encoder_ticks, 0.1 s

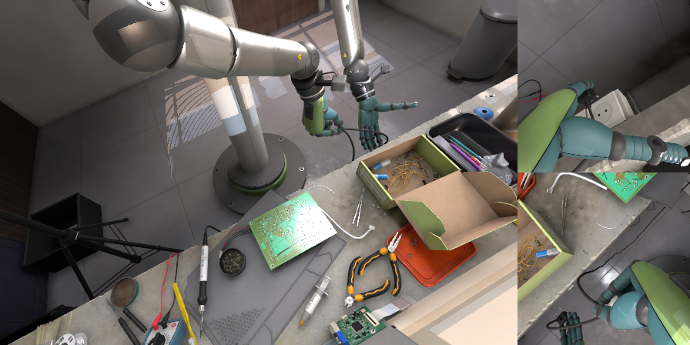R joints 55 9 -118 80 33 -54 -156, 429 52 639, 34 65 -68, 7 -74 -67, 0, tips 16 43 124, 17 52 126, 7 45 63, -10 43 56, -22 42 51. L joints 20 19 -69 35 -112 -15 -12, 518 217 527, 96 -29 -8, 9 2 100, 96, tips 86 14 98, 25 -139 102, 4 -154 101, -22 -132 110, -46 -109 96. Camera 651 -344 1150, -48 25 -84, 68 71 -18
2674,2149,701,2953,2420,1438,268,0,16,43,124,17,52,126,7,45,63,-10,43,56,-22,42,51,2273,2265,1264,2449,775,1882,1916,96,86,14,98,25,-139,102,4,-154,101,-22,-132,110,-46,-109,96

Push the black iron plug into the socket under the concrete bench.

2674,2149,701,2953,2419,1438,268,0,19,73,109,23,20,108,7,45,63,-11,42,56,-22,42,51,2273,2265,1264,2450,775,1882,1916,96,87,14,98,23,-139,102,4,-154,101,-21,-131,110,-46,-110,96
